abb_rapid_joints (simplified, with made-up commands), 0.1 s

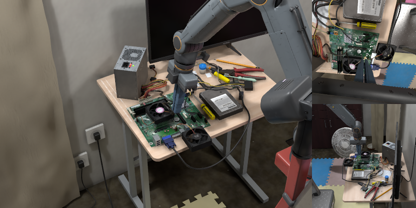R joints -13 27 115 15 36 -86, 602 155 90, 1 17 -99, -100 6 0, 4. Torso joints 456. Camera -564 814 1312, 67 -33 -67, -48 -88 -4
MoveAbsJ [-13.0,27.1,115.3,15.2,35.8,-85.9], v10, fine, tool0;
g_MoveTo 3.8;
Set_torso [455.6];

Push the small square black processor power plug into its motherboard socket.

MoveAbsJ [-8.4,27.7,118.4,32.2,34.1,-105.2], v800, fine, tool0;
g_MoveTo 0.1;
